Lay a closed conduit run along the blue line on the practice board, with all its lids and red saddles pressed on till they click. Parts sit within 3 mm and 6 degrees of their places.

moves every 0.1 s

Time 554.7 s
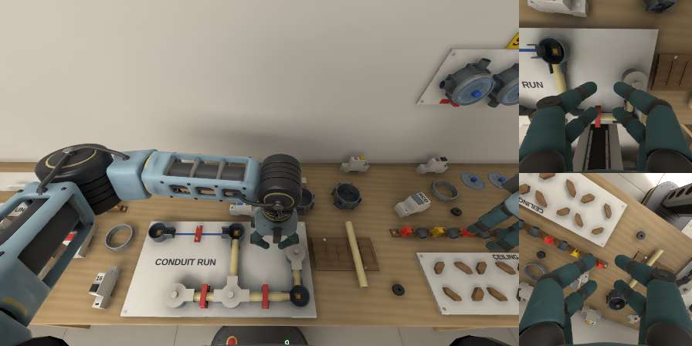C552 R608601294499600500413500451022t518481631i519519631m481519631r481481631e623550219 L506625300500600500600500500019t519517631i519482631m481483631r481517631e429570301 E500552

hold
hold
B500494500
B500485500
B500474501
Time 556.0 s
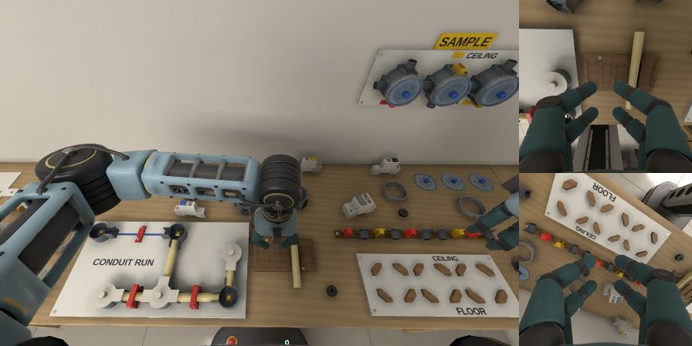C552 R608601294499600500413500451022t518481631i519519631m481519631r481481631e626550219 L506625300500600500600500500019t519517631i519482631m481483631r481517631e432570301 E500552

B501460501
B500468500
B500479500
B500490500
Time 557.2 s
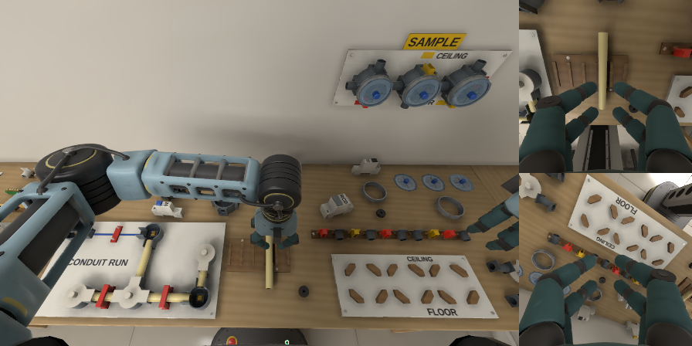C552 R608601294499600500413499451022t518481631i519519631m481519631r481481631e623550219 L506625300500600500600500500019t519517631i519482631m481483631r481517631e429570301 E500552

L497514499
L497530498500501500500
L496542498
L495546498
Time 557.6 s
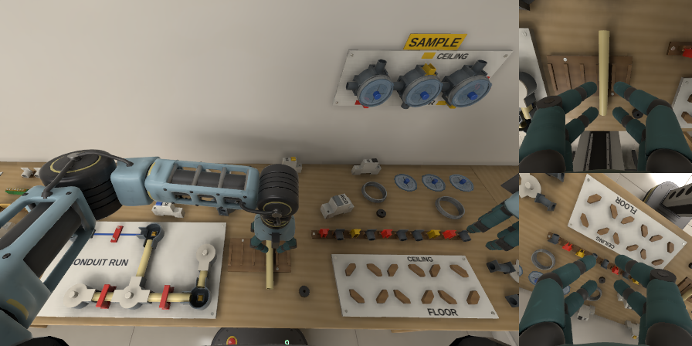C552 R609601294499600500413500451022t518481631i519519631m481519631r481481631e623550219 L506633300500600500600500499019t519517631i519482631m481483631r481517631e429573300 E500552

L495544498
L496540498
L498533498
L499526499501501500500
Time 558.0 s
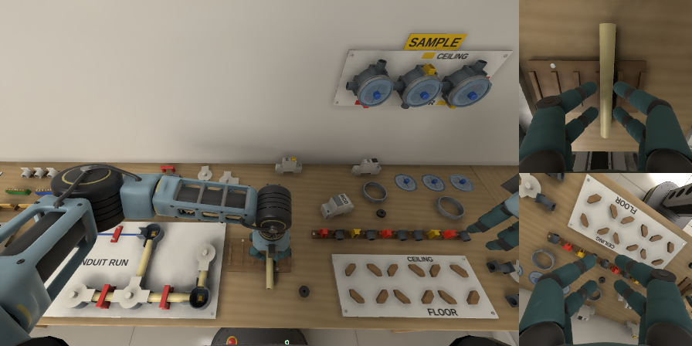C552 R609601294499600500413500451022t518481631i519519631m481519631r481481631e624550219 L505647299500600500600500499019t519517631i519482632m481483631r481517631e429579297 E500552

L499516499
hold
hold
Lt499501500
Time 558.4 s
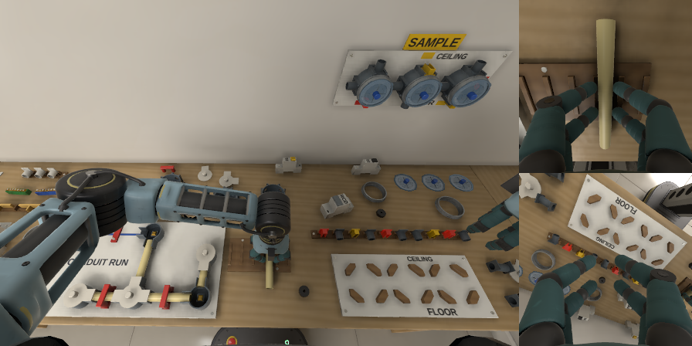C552 R608601294499600500413500451022t518481631i519519631m481519631r481481631e623550219 L505651300500600501600500498018t519517631i519482632m481483631r481517631e429580297 E500552

hold
Lr500501501
Lt500496501i500506500m500504501r500497501
hold
Lt500495500i500506499m500504500r500496500
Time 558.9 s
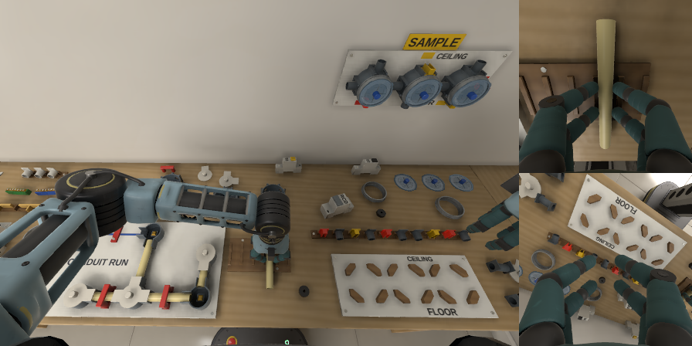C552 R608601294499600500413500451022t518481631i519519631m481519631r481481631e623550219 L505650300501600501600499498015t518516632i519484632m481484632r481516631e429580297 E500552

Lt500498499i500504498m500503499r500498499
Lt500495497i500509496m500508496r500493497
Lt500491496i500513494m500512494r500488495
R503501498500506500500 Li500514495m500512495r500486495
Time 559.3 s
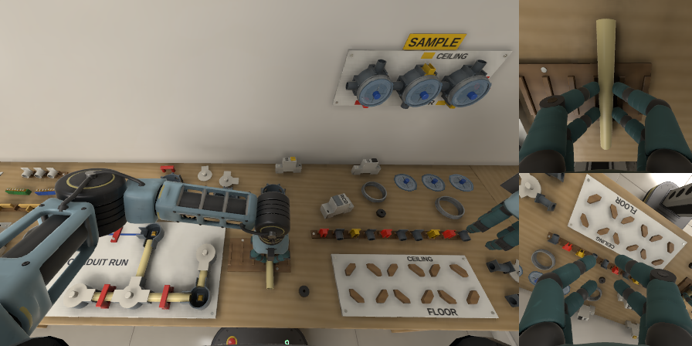C552 R608601294499600500413500451022t518481631i519519631m481519631r481481631e623550219 L505651300500600501600500498013t518515631i519486631m481486630r481516631e429580297 E500552

R511504497500518500500 L498500499i500513495
R520507495500531500500 L499494499
R527510494500543500500 L499484499
R531511492500551499500 L499473499
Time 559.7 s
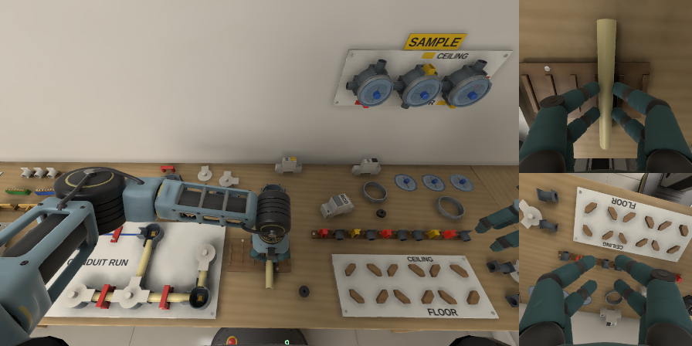C552 R615604293499600500401499486022t518481631i519519631m481519631r481481631e623549216 L505648299500600501600500498012t518515631i519486631m481486631r481515631e429580297 E500552

R534513492500555499500e498502492 L498465499
R535513492500556499500 L492457498
R535513492500556499500 L484449498
R535513492500556499500 L472448497500495500500
